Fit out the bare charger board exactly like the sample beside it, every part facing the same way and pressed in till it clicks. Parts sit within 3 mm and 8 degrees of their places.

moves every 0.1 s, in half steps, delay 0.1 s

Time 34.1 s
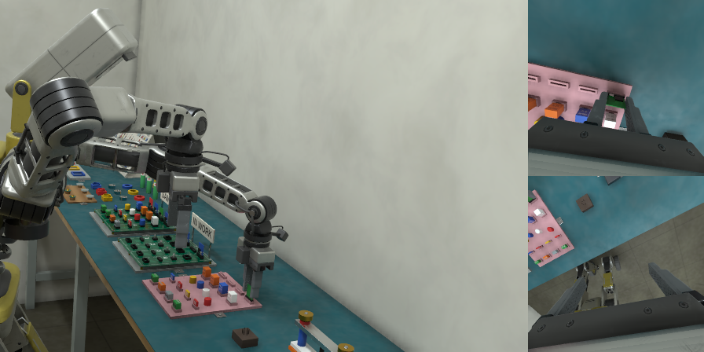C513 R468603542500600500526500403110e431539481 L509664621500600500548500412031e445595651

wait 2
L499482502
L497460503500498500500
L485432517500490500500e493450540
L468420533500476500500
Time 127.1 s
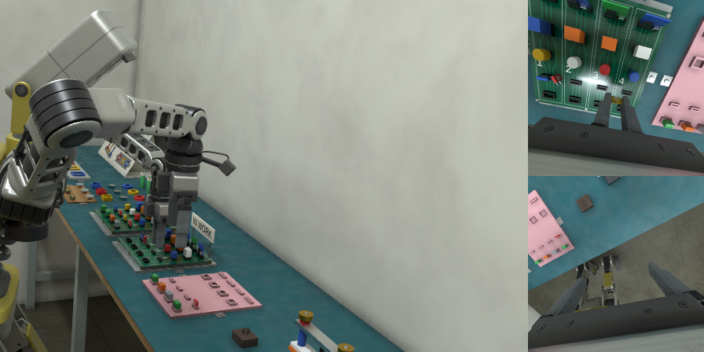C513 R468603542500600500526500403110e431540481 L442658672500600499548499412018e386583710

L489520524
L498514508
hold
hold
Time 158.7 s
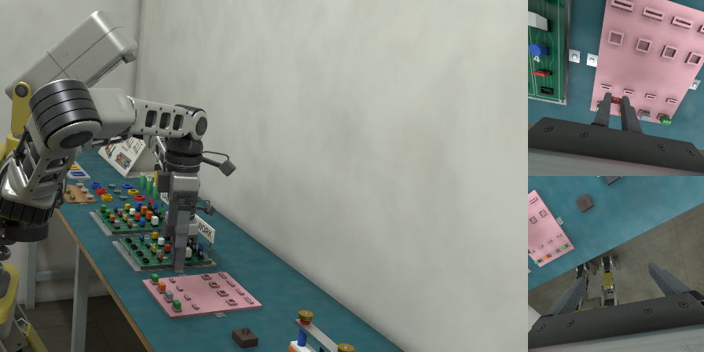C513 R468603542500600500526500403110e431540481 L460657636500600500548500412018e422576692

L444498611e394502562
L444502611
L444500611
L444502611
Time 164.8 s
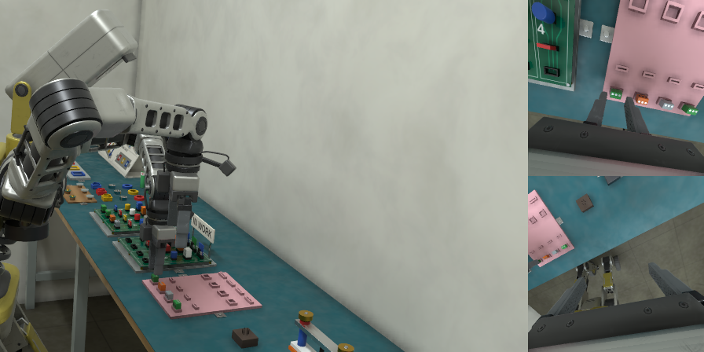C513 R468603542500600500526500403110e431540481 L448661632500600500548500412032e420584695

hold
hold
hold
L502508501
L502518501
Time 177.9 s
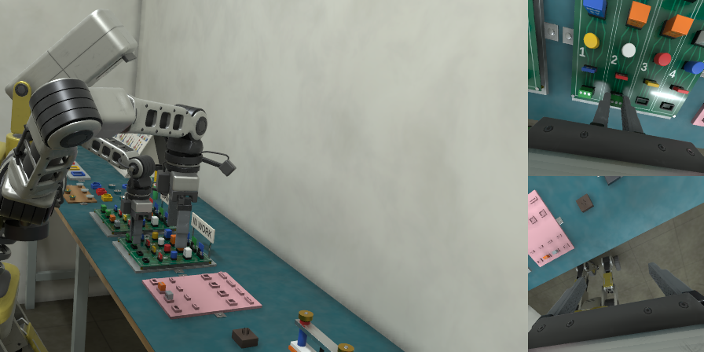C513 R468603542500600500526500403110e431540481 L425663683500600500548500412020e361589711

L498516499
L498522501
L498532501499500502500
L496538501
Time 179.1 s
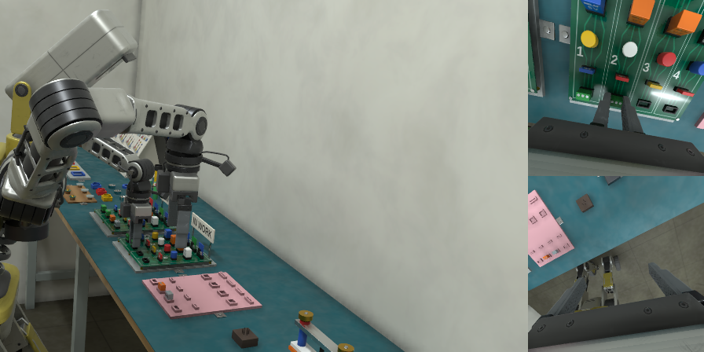C513 R468603542500600500526500403110e431540481 L425665683500600500548500412020e362589711

hold
L502498501500500500510
L502500501500500500511
hold
L500498500
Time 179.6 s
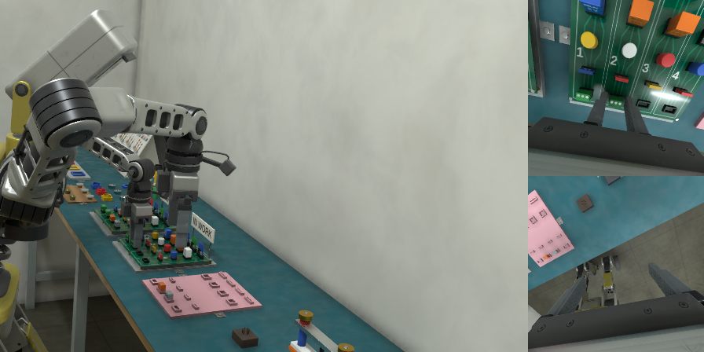C513 R468603542500600500526500403110e431540481 L425665683500600500548500412031e362589711

L498482499
L502462494
L512450470
L526448445
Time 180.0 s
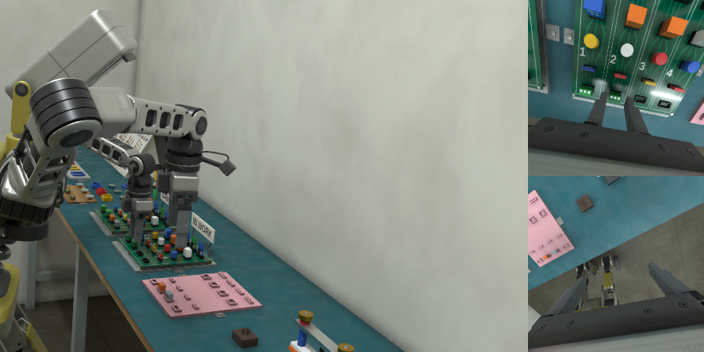C513 R468603542500600500526500403110e431540481 L426659682500600500548500412031e361589711

L540462418
L551480398
L554494388e639470485
L552500388e642472469
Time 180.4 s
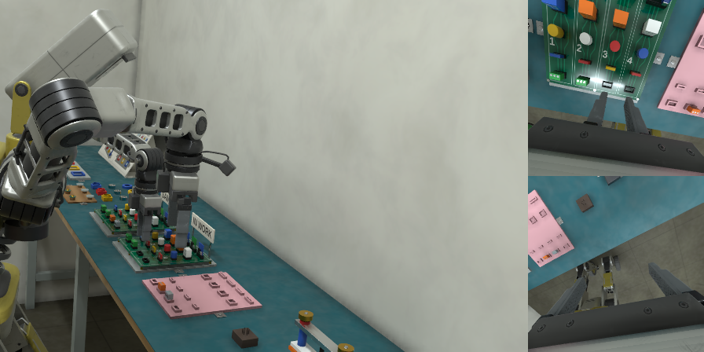C513 R468603542500600500526500403110e431540481 L435653664500600500548501412031e378585711

L554500388e637480455
L554500386e630488445
L554500388e621492432
L554502388e611496423
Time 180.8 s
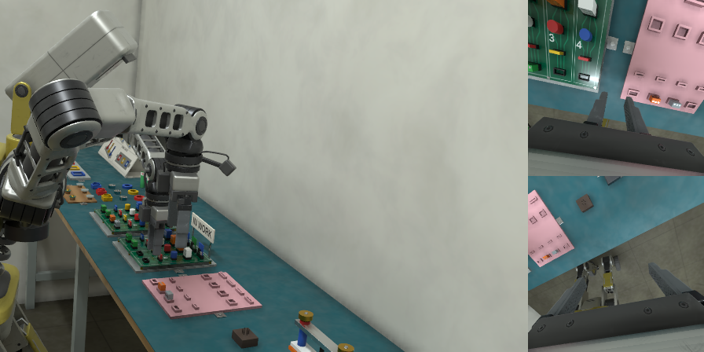C513 R468603542500600500526500403110e431540481 L446652640499600501548501412031e408580702

L554504388e601502414
L551510390e590508409
L542524408
L534538431
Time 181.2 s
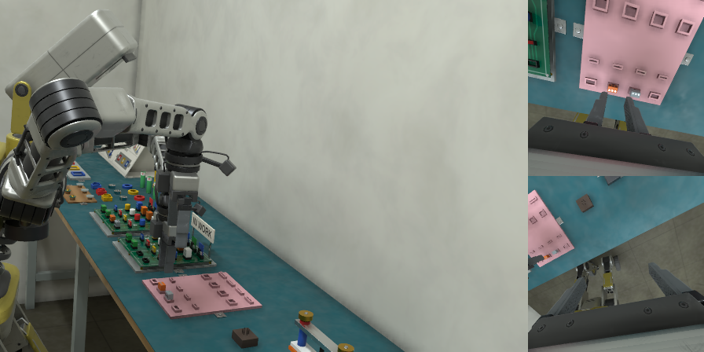C513 R468603542500600500526500403110e431540481 L457654617499600500548501412031e430580684

L521540462
L508532486
L502518499
L500506500
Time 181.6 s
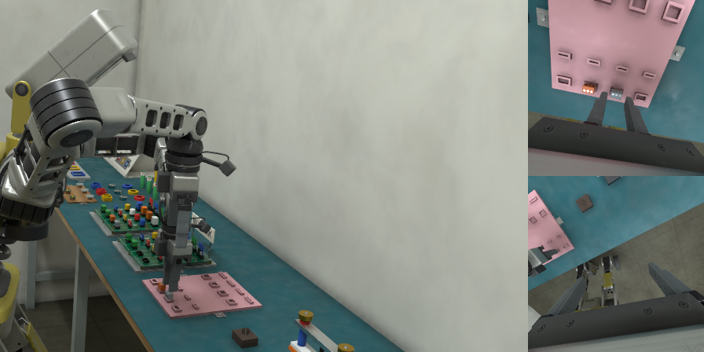C513 R468603542500600500526500403110e431540481 L461661610499600500548501412031e437585674

hold
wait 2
L500510500
L500518500
L500522500
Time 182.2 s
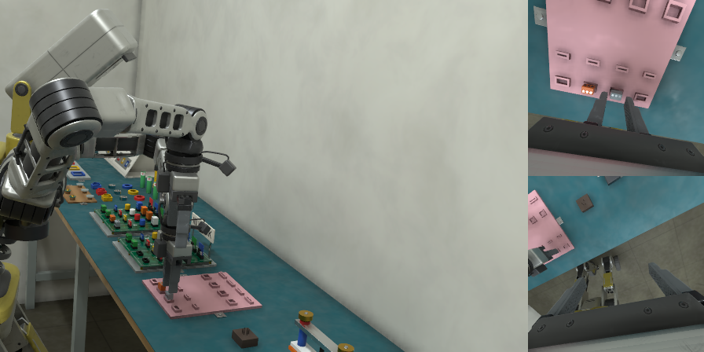C513 R468603542500600500526500403110e431540481 L461662610500600500548500412031e437586674

L500520500
L500516500
L500510500
hold
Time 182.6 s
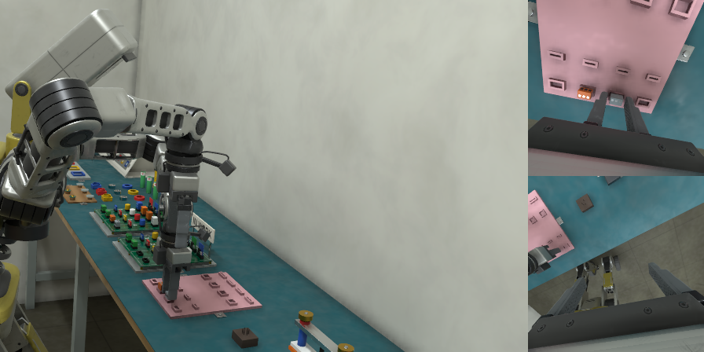C513 R468603542500600500526500403110e431540481 L461666610500600500548500412031e437589674

L501502498
L501500498500500500469
L500500500
hold
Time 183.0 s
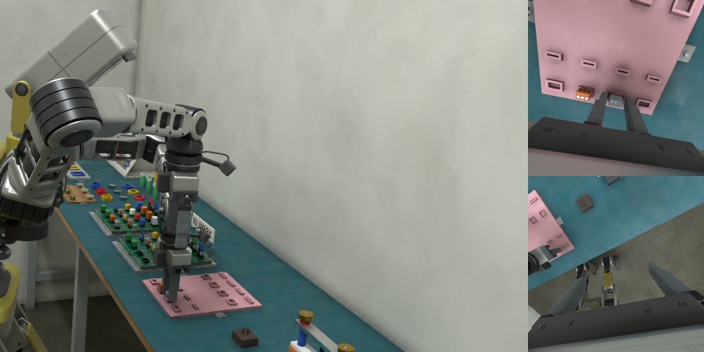C513 R468603542500600500526500403110e431540481 L461667609500600500548500412022e438589674

hold
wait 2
L500484500
L499466504
L489456524
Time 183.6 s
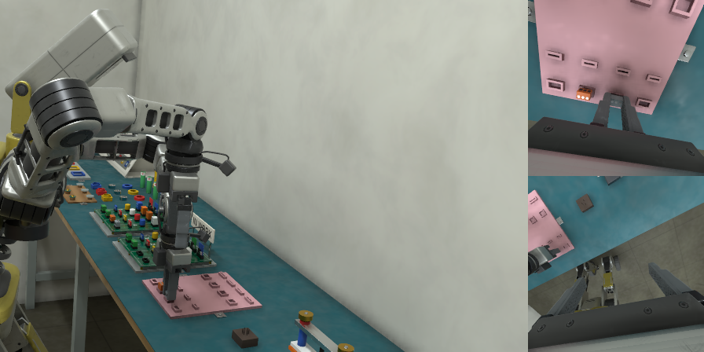C513 R468603542500600500526500403110e431540481 L461666609500600500548500412020e437588674

L478460550
L463474581
L455490602e426482585
L450498613
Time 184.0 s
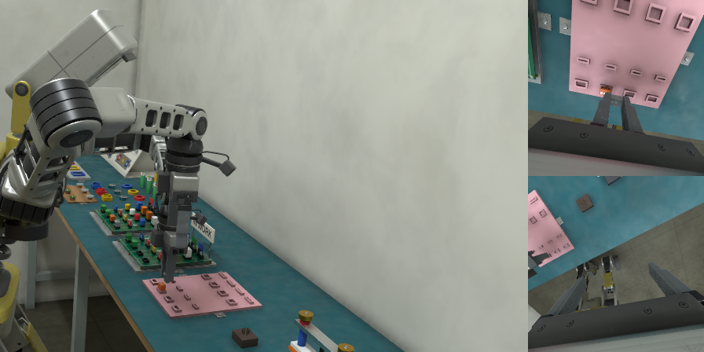C513 R468603542500600500526500403110e431540481 L456658619500600500548500412020e430584684

L448500614
L448500614
L451502611
L457504596
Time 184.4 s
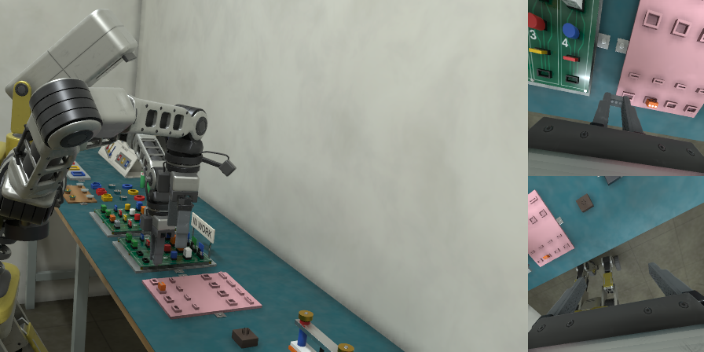C513 R468603542500600500526500403110e431540481 L446658643500600500548500412020e408582702

L464508577
L478516548
L490520522
L498514508
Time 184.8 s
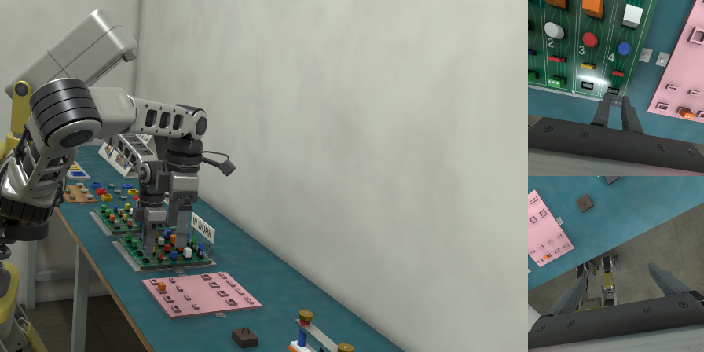C513 R468603542500600500526500403110e431540481 L438660660500600500548500412020e390585710

hold
hold
hold
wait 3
L501504498
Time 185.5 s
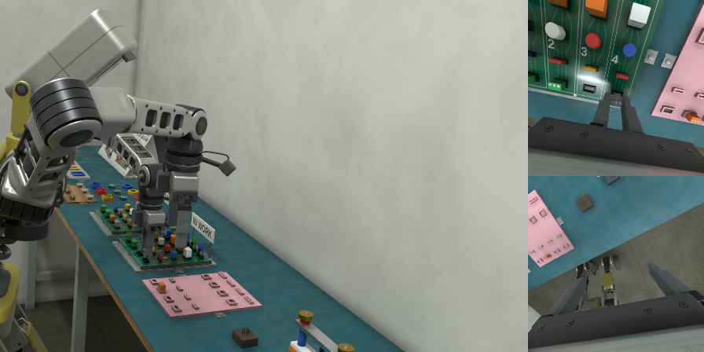C513 R468603542500600500526500403110e431540481 L438661661500600500548500412020e389585710

L501508498
L500512500
L500512500
L500516500
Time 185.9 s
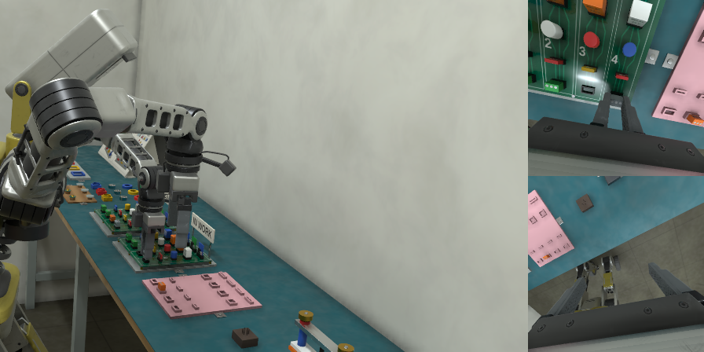C513 R468603542500600500526500403110e431540481 L438663661500600500548500412020e390586710

L499522502
L498532501e509502496
L495540503499500502500e511506497
L495534503
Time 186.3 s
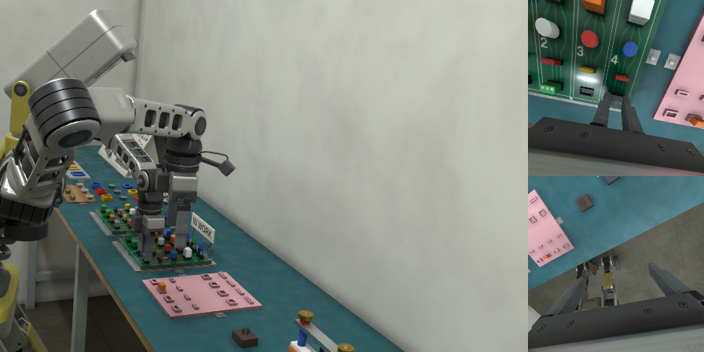C513 R468604542500600500526500403110e431540481 L438665660500600500548500412020e390586709

L495532503
L498522501
L498510501
L499502502
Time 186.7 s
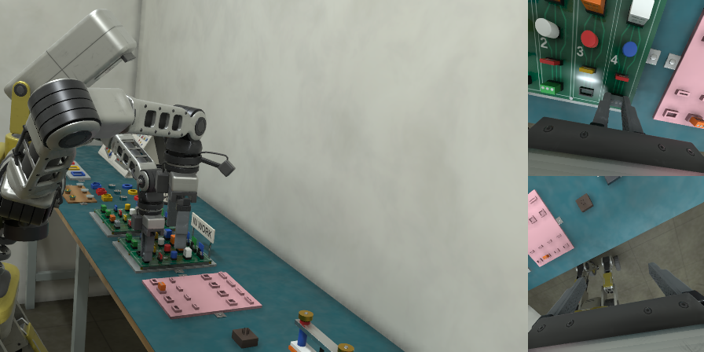C513 R468604542500600500526500403110e431540481 L438665660500600500548500412020e390586709

L500498500500500500500
L500496500
hold
hold
L502498501500500500510
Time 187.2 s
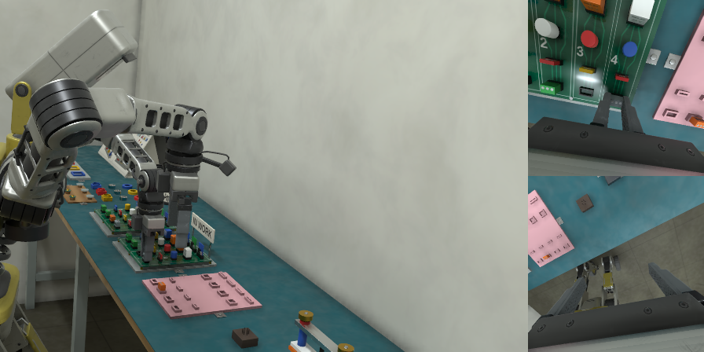C513 R468603542500600500526500403110e431540481 L438665660500600500547500412020e390586709

L502500501500500500511
L500500500
L498498499
L498482499
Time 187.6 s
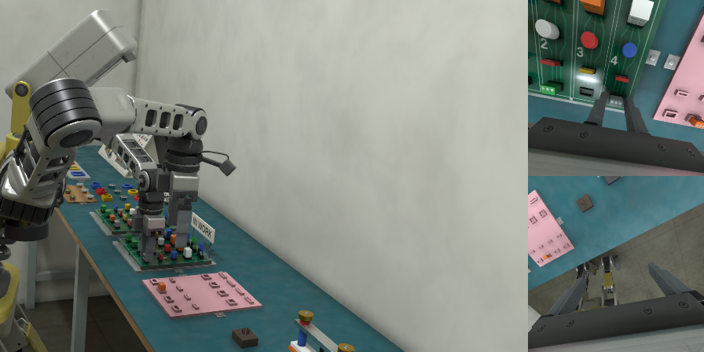C513 R468603542500600500526500403110e431540481 L438665661500600500547500412031e390586709

L504462493
L514448471
L524448442
L537464413
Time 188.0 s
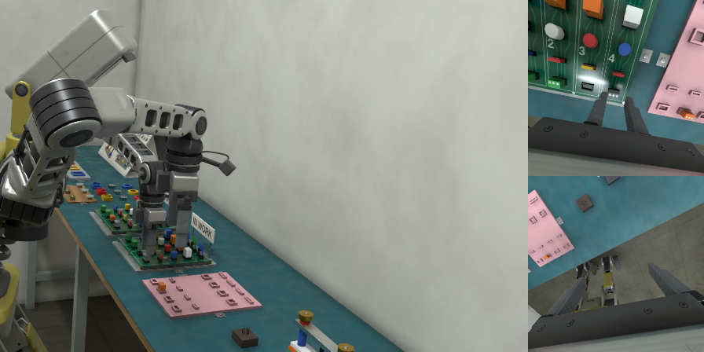C513 R468603543500600500526500403110e431540481 L439658658500600500548500412031e391584709

L544482394e620478442
L549498385e624484428
L548508389e611496421
L539524405
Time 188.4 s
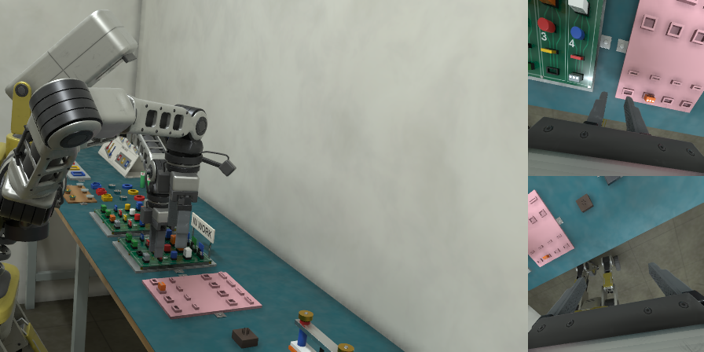C513 R468603542500600500526500403110e431540481 L448653637500600501548501412031e414579698

L531538428
L518540457
L507532483
L503518497
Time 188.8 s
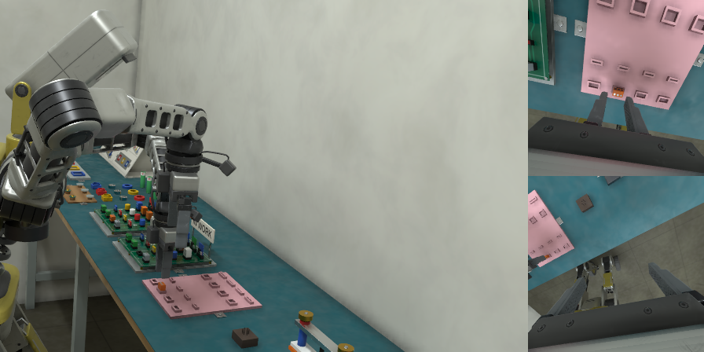C513 R468603542500600500526500403110e431540481 L454659621500600500548501412031e429583685

hold
hold
L499500502
hold
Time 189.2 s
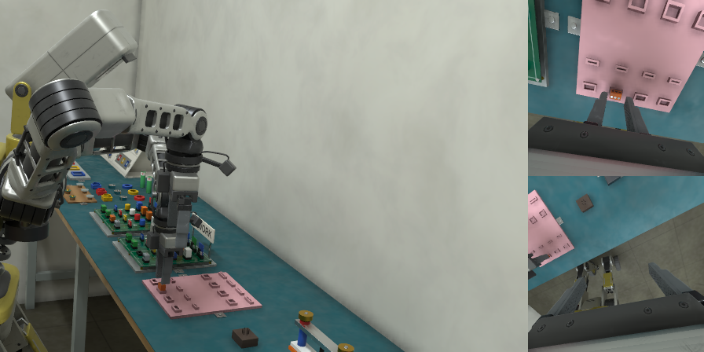C513 R468603542500600500526500403110e431540481 L455662621500600500548500412031e430584685

hold
hold
L500510500
L499520502
L499522502
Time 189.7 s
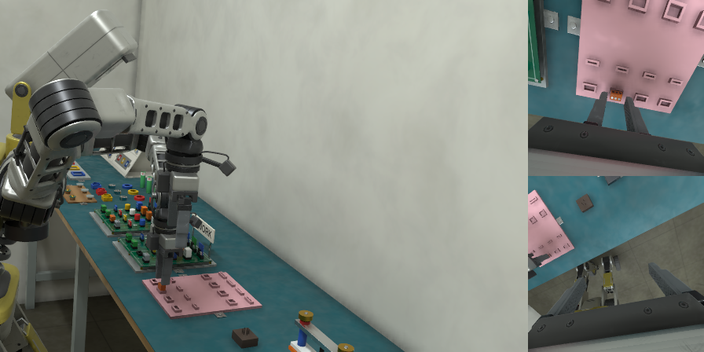C513 R468603542500600500526500403110e431540481 L455663621500600500547500412031e430585685

L500520500
L501516498
L500510500
hold
